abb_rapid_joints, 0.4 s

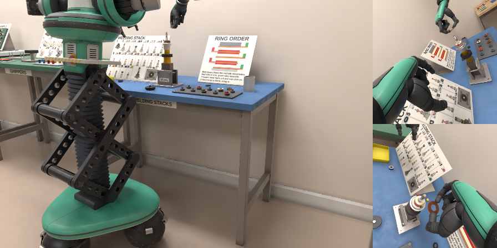R joints 112 55 -93 109 107 -58 2, 478 -88 1053, -11 8 -99, 60 80 0, 14, tips 17 26 106, 18 67 108, 6 44 65, -10 43 57, -22 41 52. L joints -5 93 14 119 137 -40 -52, 455 217 1040, 21 -37 -91, -46 78 -42, 47, tips 15 -4 125, 15 -90 125, 7 -43 74, -10 -40 66, -22 -39 60. Torso joints 242. Base. Camera -790 -1147 1049, 76 58 -30, 61 -79 -1
T_ROB_R: MoveAbsJ [111.8,55.0,-93.1,108.8,107.2,-58.5,2.4], vmax, fine, tool0;
T_ROB_R: g_MoveTo 14.4;
T_ROB_R: Set_thumb [17.4,26.1,106.5];
T_ROB_R: Set_index [17.6,66.5,108.4];
T_ROB_R: Set_middle [6.4,44.4,64.5];
T_ROB_R: Set_ring [-10.4,42.7,57.1];
T_ROB_R: Set_little [-21.8,41.5,52.3];
T_ROB_L: MoveAbsJ [-5.4,92.8,13.5,118.7,137.5,-40.3,-52.2], vmax, fine, tool0;
T_ROB_L: g_MoveTo 47.5;
T_ROB_L: Set_thumb [15.0,-3.9,124.5];
T_ROB_L: Set_index [14.9,-89.6,125.1];
T_ROB_L: Set_middle [6.5,-43.1,73.8];
T_ROB_L: Set_ring [-10.1,-40.3,65.9];
T_ROB_L: Set_little [-21.7,-39.1,59.7];
Set_torso [242.0];
Set_base [0.0,0.0,0.0];

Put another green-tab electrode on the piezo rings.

T_ROB_R: MoveAbsJ [109.1,48.3,-91.7,105.8,108.4,-58.1,-1.5], vmax, fine, tool0;
T_ROB_R: g_MoveTo 0.0;
T_ROB_R: Set_thumb [17.1,28.2,105.2];
T_ROB_R: Set_index [18.4,61.5,106.4];
T_ROB_R: Set_middle [6.3,44.6,65.2];
T_ROB_R: Set_ring [-10.6,43.0,56.9];
T_ROB_R: Set_little [-21.2,40.6,52.1];
T_ROB_L: MoveAbsJ [-5.3,92.7,13.5,118.7,137.3,-40.3,-52.1], vmax, fine, tool0;
T_ROB_L: g_MoveTo 47.8;
T_ROB_L: Set_thumb [15.1,-3.6,124.5];
T_ROB_L: Set_index [14.9,-89.8,125.1];
T_ROB_L: Set_middle [6.5,-43.1,73.7];
T_ROB_L: Set_ring [-10.1,-40.4,66.0];
T_ROB_L: Set_little [-21.0,-39.0,59.2];
Set_base [0.0,0.1,0.0];
